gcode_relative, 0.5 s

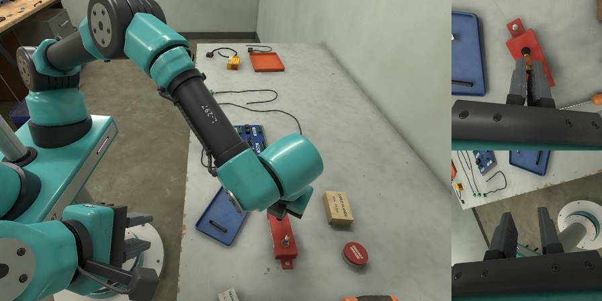R 476 -281 211, 34 63 -70, 2 -75 -66, 30. L 727 -131 91, 12 22 -97, 89 -45 1, 7. Camera 623 -451 565, -6 71 -70, 100 10 2

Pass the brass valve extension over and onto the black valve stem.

T1 G91 G1 X0.0 Y-0.1 Z0.0
T2 G91 G1 X-3.9 Y3.9 Z-0.2 A0.1 B0.0 C-27.2 S0.4
